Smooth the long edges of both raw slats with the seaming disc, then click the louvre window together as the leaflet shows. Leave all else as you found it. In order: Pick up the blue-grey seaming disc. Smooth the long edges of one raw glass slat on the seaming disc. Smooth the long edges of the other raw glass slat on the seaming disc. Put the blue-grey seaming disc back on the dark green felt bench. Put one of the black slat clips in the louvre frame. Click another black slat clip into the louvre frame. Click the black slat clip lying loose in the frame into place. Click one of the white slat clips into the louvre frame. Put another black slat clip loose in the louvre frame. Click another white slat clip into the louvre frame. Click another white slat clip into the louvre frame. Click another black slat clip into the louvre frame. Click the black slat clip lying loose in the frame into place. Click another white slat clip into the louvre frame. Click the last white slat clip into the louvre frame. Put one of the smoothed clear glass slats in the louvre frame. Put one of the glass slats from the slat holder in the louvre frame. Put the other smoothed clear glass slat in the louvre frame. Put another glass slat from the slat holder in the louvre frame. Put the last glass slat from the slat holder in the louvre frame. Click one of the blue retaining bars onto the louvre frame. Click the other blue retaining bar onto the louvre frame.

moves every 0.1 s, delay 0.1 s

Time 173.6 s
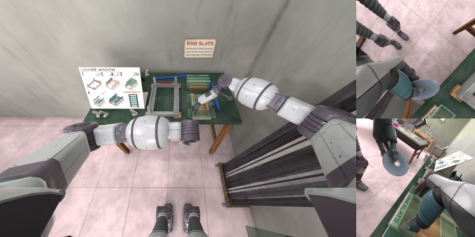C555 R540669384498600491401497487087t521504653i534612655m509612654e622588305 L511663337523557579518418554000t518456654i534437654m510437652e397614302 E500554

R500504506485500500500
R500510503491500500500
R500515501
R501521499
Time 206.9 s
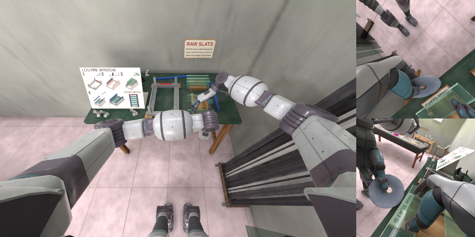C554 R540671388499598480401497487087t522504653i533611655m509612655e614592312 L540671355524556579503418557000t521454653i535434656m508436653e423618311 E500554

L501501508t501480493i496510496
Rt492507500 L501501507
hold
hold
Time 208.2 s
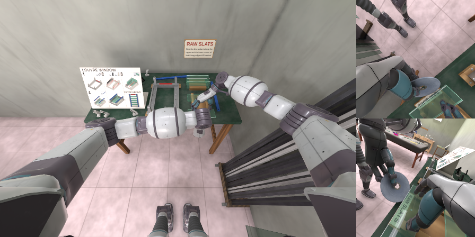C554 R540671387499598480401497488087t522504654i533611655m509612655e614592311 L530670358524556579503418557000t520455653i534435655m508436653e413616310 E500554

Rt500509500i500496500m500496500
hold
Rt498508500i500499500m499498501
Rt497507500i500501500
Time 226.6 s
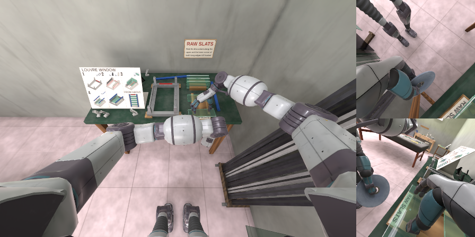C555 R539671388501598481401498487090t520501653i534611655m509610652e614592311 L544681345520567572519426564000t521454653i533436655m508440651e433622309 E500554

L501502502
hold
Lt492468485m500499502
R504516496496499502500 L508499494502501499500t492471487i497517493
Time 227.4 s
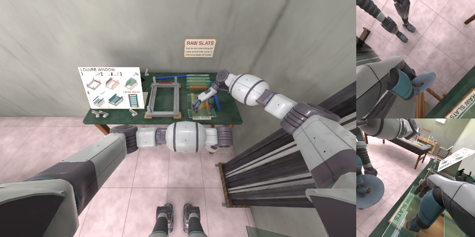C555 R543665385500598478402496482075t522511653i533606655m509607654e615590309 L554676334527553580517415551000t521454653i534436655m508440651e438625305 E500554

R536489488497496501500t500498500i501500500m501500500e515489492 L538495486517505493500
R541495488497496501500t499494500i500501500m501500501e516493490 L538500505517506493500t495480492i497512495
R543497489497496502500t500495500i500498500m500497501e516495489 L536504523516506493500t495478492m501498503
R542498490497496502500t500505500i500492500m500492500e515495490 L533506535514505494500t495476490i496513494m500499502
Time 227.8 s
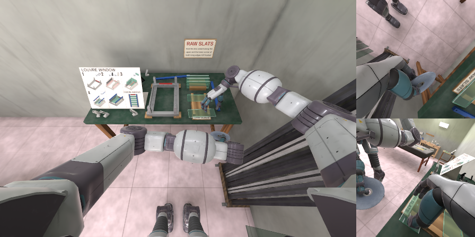C555 R556660383500597476403494477071t521513653i534604655m509604654e621587308 L568673335536532587513405530000t521454653i534436655m508440651e446625306 E500554

R539499489497496501500t500509500i500490500m500490500 L528507541512504494500
R535504488497497500500t500511500i500489500m500489500 L525508543511504495500
R532509487t500510500i500489500m500489500 L523509545511504495500
R530515487t500510500i500489500m500489500 L518508535508504497500
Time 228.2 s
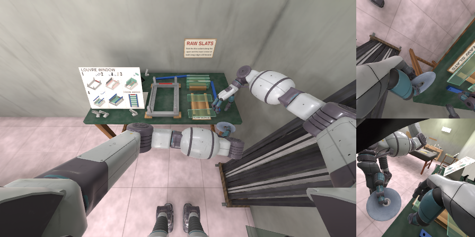C555 R572659378499596474404491473047t522524653i533591655m509591655e627584303 L580673352542513590507401512000t521454653i534436655m508439651e453623307 E500554

R530518487t500509500i500494500m500495500 L509506518
R523514491t500508500i500495500m500495500 L502503504
R511508495t500503500i500497500m500496500 Lt494480492i496512495m501498503
Rm500498500 L498503499500500499500t495483494i497510496m501497503
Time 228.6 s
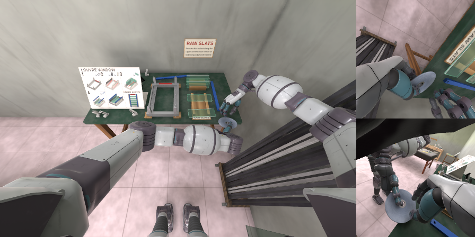C555 R583664375499596473404491473027t522534653i534581655m509582655e631586298 L584674359545508589505400506000t521454653i534436655m508439651e456621309 E500554

Rt500506499i500495499m500496499
Rt500501500i500499500m500499500
Ri500501500
Rm500501500
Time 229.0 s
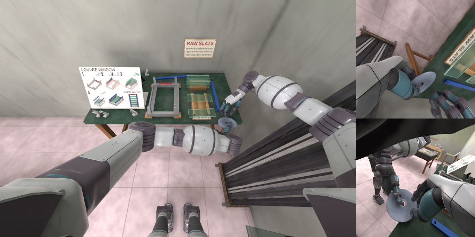C555 R583664374499596473404492473023t522536653i534579655m509579654e631586298 L584674359545507589504400506000t521454653i534436655m509439651e456621308 E500554

Ri500501500
R500503498 L500502498
L499502497
R500503498
L500501498
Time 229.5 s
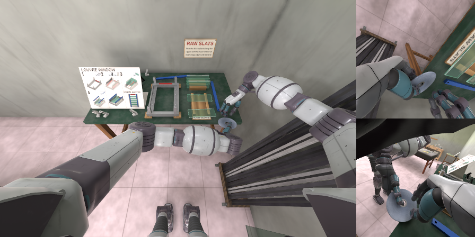C555 R583665374499596473404492473024t522535653i534580655m509580654e631586298 L584675359545507589504400506000t521454653i534436655m509439651e455622308 E500554

hold
hold
R500506500e498499502 L501505504e500509492
R500511500 L501510507e501516485
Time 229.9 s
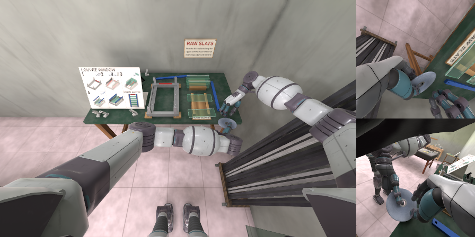C555 R583665374499596473404492473024t522535653i534580655m509580654e631586298 L584675358545507589504400506000t521454653i534436655m509439651e456623307 E500554

R500515500499500501500 L501513506t495481493i497511496e501518483
R500515500 L500512502t495479492i496512495m500498503e500514485
R500514501 L500512500t495481492m500497503e500512486
R500515500 L499512499t495480492m500497503e500511487
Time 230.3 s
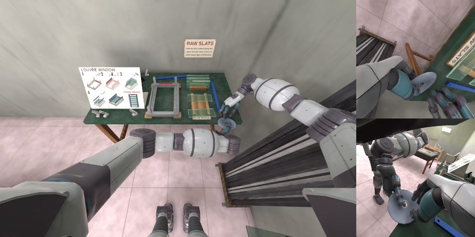C555 R583670374498596472404490473024t522535653i534580655m509580654e629588299 L584679361545507589504400506000t521454653i534436655m509439651e456629301 E500554

R500517499 L500510499t496477491i497513495m500498503e500508491
R500516500 L500504500t496476490i497513494m500499502
R500512501
R500510500 Li496512495
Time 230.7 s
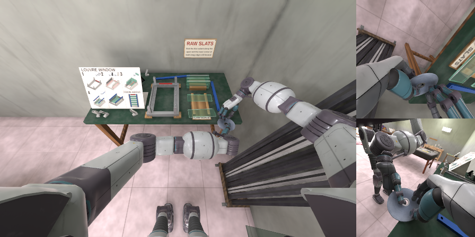C555 R583676374498596472404490473024t522535653i534580655m509580654e627590300 L584681361545506589504400505000t521454653i534437655m508439651e456631299 E500554

R500509499t499500500
R500511499
Rt498500500
Rm500501501
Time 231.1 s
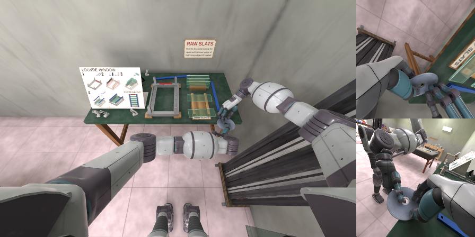C555 R583677375499596473404491473024t523536653i534580655m509580654e627591301 L584681362545506589504400505000t521454653i533437655m508439651e457631299 E500554

Rt497500500
Rm499501501
Rt496500500m499501502 Lt496482493i498510496
Lt499494498i499503499m500500501
Rt496500500 Lt500501500i500499500m500499500
hold
Rt495500500 Li500499500
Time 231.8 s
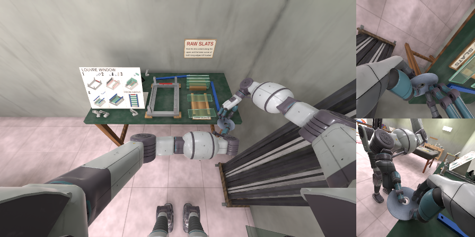C555 R583676375499596473404491473024t523536653i534580655m509580654e627590301 L584681361545506589504400505000t521456654i534436655m508440650e457631299 E500554

Lt499499500i500499500m500497501
Rt494500500 Lt499501499i500497500m500496500
Rm500502502 Lt499504499i500489501m500492502
Lt499508499i499487500m501487503
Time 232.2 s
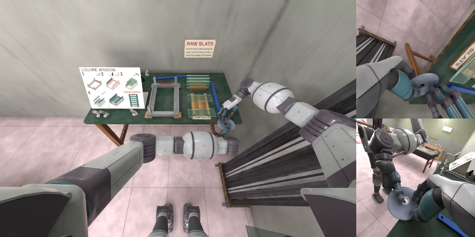C555 R583676375499596473404491473024t523536653i534580655m509580654e627590301 L584682361545507589504400506003t521459654i534433655m508436651e457631299 E500554

Lt500508500i500488500m501488503
Rt493500500 L500501502t500504500i500495499
Lt501499500m500496500
Rm500502502 Lm500498500
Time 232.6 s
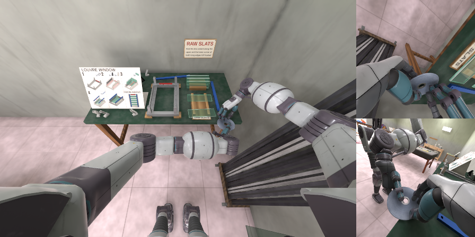C555 R583676375498596473404491473024t523536653i534580655m509580654e627590301 L584681361545507589504400506024t521466653i533421655m509423654e456631299 E500554

Rt492500500
Lt500499500
hold
R500512499 L500501501
L494500498497500502500
Rt491499499 L488498496495501503500
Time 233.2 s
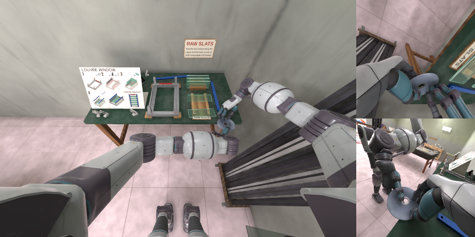C555 R583676375499596473404491473024t523536654i534580655m509580655e627590301 L584681361545507589504400506022t521464653i533421654m509421654e456631300 E500554

Rm500502502 L484496495493501504500
L485497496493500504500
Rt491499499 L491498498
Rm500503502
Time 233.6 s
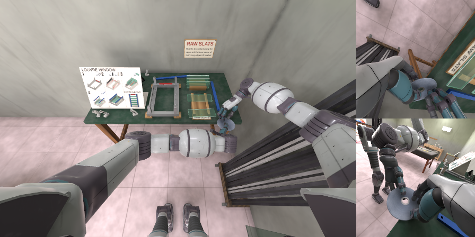C555 R583676375498596473404491473024t521536653i534580655m509580654e627590301 L578680358545518587509402515022t521463653i533421654m509421654e451630302 E500554

hold
Rt492499500
Rm500503502
hold
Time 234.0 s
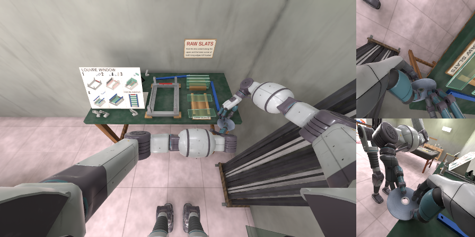C555 R583676375498596473404491473024t521536653i534580655m509580655e627590301 L578680358545518588510402515022t521463653i533421654m509421654e451629302 E500554

Rm500504502 L500501502
L500501504
Rt492498500
hold
hold
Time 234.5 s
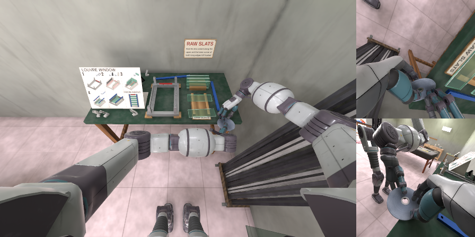C555 R583676375498596473404491473024t521536653i534580655m509580654e627590301 L577680358545518588510402515022t521463653i533421654m509421654e450629302 E500554

L501501501499500497500
L501500501500500495500t500499500i500501500m500501500
Rt492497500 L500500501500499496500t500495500i500504500m500505500
hold
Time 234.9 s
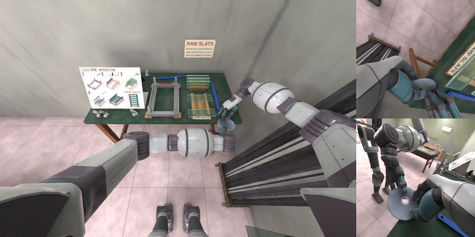C555 R583676375498596473404491473024t521536653i534580655m509580654e627590301 L577680358545516588505401515021t521463653i533422654m509422654e449630301 E500554

Rm501504502 Lt500496500i500505500m500505500
Lt500496500i500505500m500505500
Lt500496500i500505500m500505500
Rt493496500 Lt500496500i500505500m500505500
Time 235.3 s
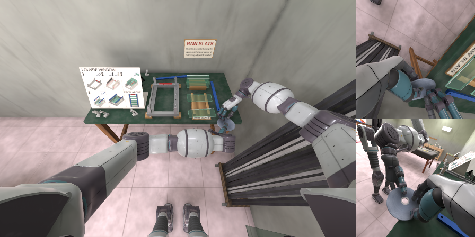C555 R583676375498596473404491473024t521537653i534580655m510580654e627590301 L577679358545516588505401515007t522456653i533429655m509429654e449630301 E500554

Lt500496500i500505500m500505500
Rm500504502 Lt500496500i500505500m499500500
Lt499500500i500501500m500501500
L501501502t500492497i499504498m499505497
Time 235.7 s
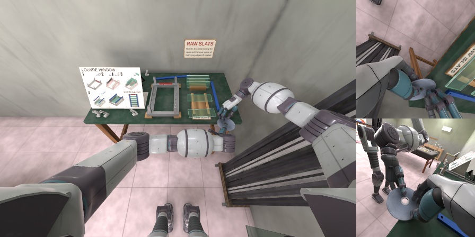C555 R583676375498596473404491473024t521536653i534580655m510580654e627590301 L577679358545516588505401515002t522454654i534432655m509431655e449630301 E500554

Rm499504502 Lt502484494i498508496m499510495
Lt503478491i498512495m499512494
hold
Rt494495501 Lt502480492
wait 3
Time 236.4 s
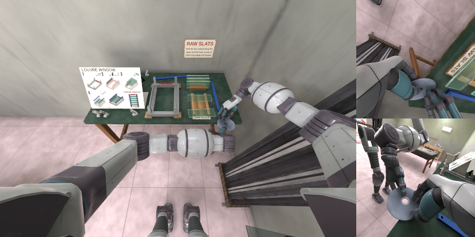C555 R583676375499596473404491473024t521537653i534580655m509580654e627590301 L578679358545516588505401515000t522452652i534433654m509432654e449630301 E500554

Rm500504502
hold
Rt495494500
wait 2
R499493500t495492501i500502500m500506502
R495477502t495487501i500506500m500511502
R479470507t498485500i500509500m500512500e502489505
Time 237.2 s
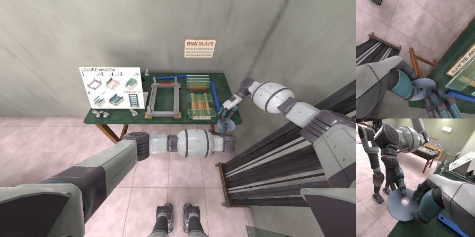C555 R582672374499596472404491473035t517529654i534583655m509587656e628589299 L577680357545516588505401516000t522451652i534433654m509433654e449630300 E500554

R462477510t503491500i500510500m500508499e491493512
R453491510499502500500t505494500i500511500m500506499e485501514
R456497511500505500500t504495500i500511500m500507499e486504510 Lt502482493
R468500509501511500500t502493500i500511500m500509499
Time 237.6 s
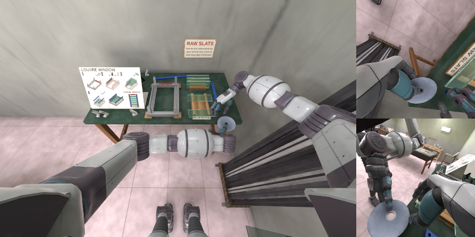C555 R568666378498596472404491474056t520519654i534595655m509596655e626587303 L578679358545516588505401515000t522451652i534433654m509432654e449630300 E500554

R479501505503516500500t501491500i500511500m500510500 L501500498
R488502501503519500500t501489500i500510500m500511500 L500494488
R491501500503519500500t500490500i500509500m500509500 L496486481499500500500
R492501500503519499500m500506500 L481484481496499502500
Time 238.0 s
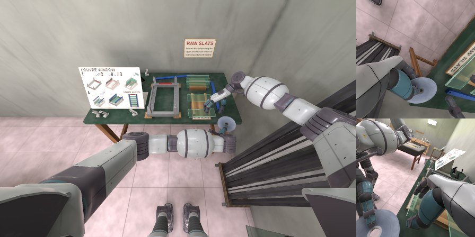C555 R558666380493597477400493499083t521506654i534610655m509610655e628589299 L577676354545516588505401516000t522451652i534433654m509433654e447630300 E500554

R493502501503520499500 L465488487494498503500
R494502501503520499500e519496480 L455491492493497504500
R493502501503520499500 L453492493492496504500
R494501500503519499500 L453490492492496505500
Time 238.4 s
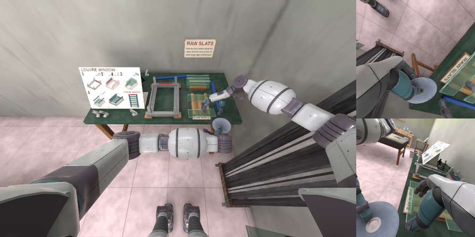C555 R555666381491598482403495522089t521503654i534612655m509613655e634588294 L564672350542525587508403524000t522451652i534433654m509433654e438629301 E500554

R494502499503519499500 L453491491492496505500
R494501500503519498500 L453491492492496505500
R493501501503519498500 L453492493492496504500
R492501501502519498500 L453491493492496504500e466495496
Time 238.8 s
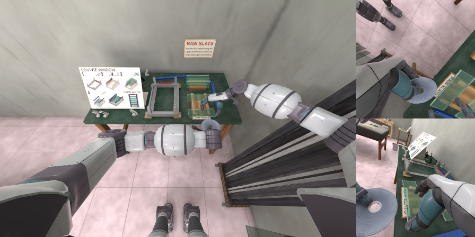C555 R551666382489599488413497550089t521503654i534612655m509613655e640586287 L542668346535539585513408537000t522451652i534433654m509433654e420626301 E500554

R493501500502519498500 L453492492491497505500e466494495
R493500501502519498500 L453491492491497505500
R493500501502519497500e505493497 L453490492492496505500
R492502500502519497500 L453491492492496505500
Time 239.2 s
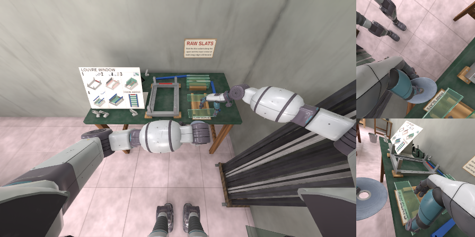C555 R549666383490599493427498569089t521503654i534612655m509613655e642584286 L525665342530549582516413547000t522451652i534433654m509433654e410624300 E500554

R492502500502519497500 L456492493492496505500
R492501501501519497500 L471495496
R492501501501519497500
R492502502501519497500
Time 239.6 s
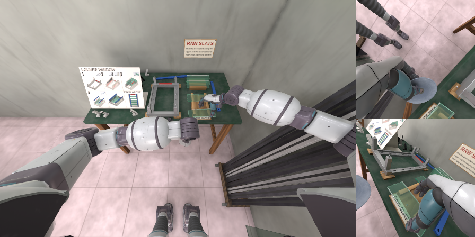C555 R545666383493600497451500587089t521503654i534612655m509613655e642586285 L511663339525557578518418554000t522451652i534433654m509433654e398620298 E500554

R493502502501519496500
R492504502500519496500
R492506502500519496500e486516507
R491508501500519496500e484516509 L499500500i496512495m499510495
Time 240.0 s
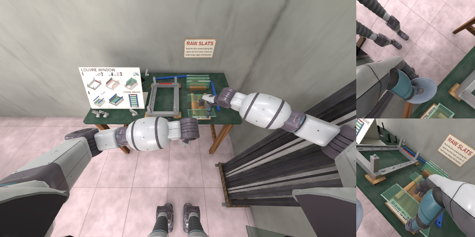C555 R542668384496600498476501597089t521503654i534612655m509613655e637593286 L511663339524557578518418554000t522451652i534433654m509433654e398620298 E500554

R492508501500517496500
R495506501500511497500
hold
R501501500500501499500
